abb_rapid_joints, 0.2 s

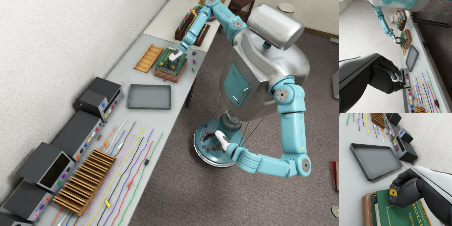R joints 85 94 -107 132 39 -43 56, 375 -373 129, -1 0 -100, 100 7 -1, 17, tips 14 30 124, 24 61 125, 6 63 125. L joints 27 61 -1 107 114 -73 -94, 468 293 301, 60 -33 -73, 25 94 -21, 15, tips 15 -32 125, 24 -62 125, 6 -62 126. Torso joints 325. Base. Camera 778 595 1110, -22 -51 -83, -95 31 5
T_ROB_R: MoveAbsJ [85.4,94.5,-107.3,132.1,38.8,-42.7,55.7], vmax, fine, tool0;
T_ROB_R: g_MoveTo 16.8;
T_ROB_R: Set_thumb [13.6,30.2,124.2];
T_ROB_R: Set_index [24.0,61.3,125.1];
T_ROB_R: Set_middle [5.9,62.6,125.0];
T_ROB_L: MoveAbsJ [27.0,60.6,-1.1,106.8,114.0,-73.3,-93.6], vmax, fine, tool0;
T_ROB_L: g_MoveTo 15.2;
T_ROB_L: Set_thumb [15.1,-31.6,124.6];
T_ROB_L: Set_index [23.9,-61.7,125.5];
T_ROB_L: Set_middle [6.1,-62.1,125.6];
Set_torso [324.6];
Set_base [0.0,0.0,0.0];

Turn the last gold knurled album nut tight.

T_ROB_R: MoveAbsJ [84.7,88.7,-107.6,136.5,28.5,-62.7,86.0], vmax, fine, tool0;
T_ROB_R: g_MoveTo 2.0;
T_ROB_R: Set_thumb [18.0,44.2,120.2];
T_ROB_R: Set_index [22.9,55.8,123.4];
T_ROB_R: Set_middle [5.9,55.6,122.0];
T_ROB_L: MoveAbsJ [27.0,60.6,-1.1,106.7,114.0,-73.3,-93.6], vmax, fine, tool0;
T_ROB_L: Set_thumb [14.8,-32.0,125.1];
T_ROB_L: Set_index [23.7,-61.8,125.9];
T_ROB_L: Set_middle [6.1,-62.2,125.7];
